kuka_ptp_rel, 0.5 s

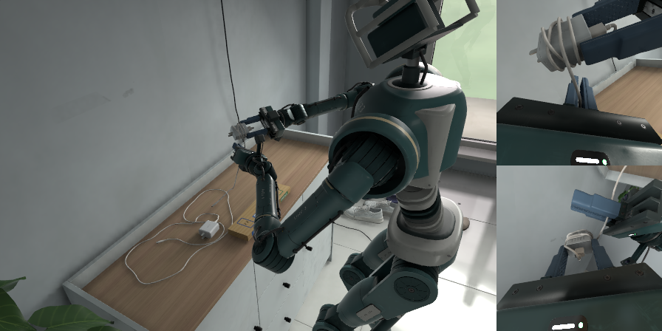R joints 60 48 -75 109 23 1 15, 526 -22 308, 51 86 0, -74 44 -51, 45. L joints 35 27 -58 105 -29 -29 -140, 561 -5 241, 85 -53 2, -45 -73 -52, 6. Torso joints 401. Base. Camera -104 895 809, 49 -71 -50, -84 -53 -8

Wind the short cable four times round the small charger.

R: PTP_REL {A1 0.73, A2 0.12, A3 -1.00, A4 0.09, A5 30.88, A6 0.27, A7 31.96}
R: GRIP(6.1)
L: PTP_REL {A1 -0.07, A2 -0.04, A3 0.03, A4 -0.09, A5 -0.46, A6 0.15, A7 -0.08}
L: GRIP(7.9)
